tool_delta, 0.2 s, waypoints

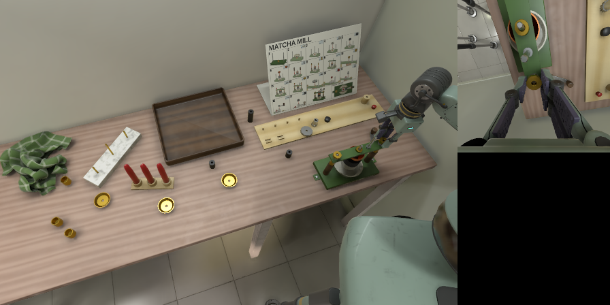R 498 779 504, 0 100 0, -9 0 100, 24. Base. Camera 941, -1 86 51, 100 1 0

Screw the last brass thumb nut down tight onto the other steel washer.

R500500500500500555490 B500500500
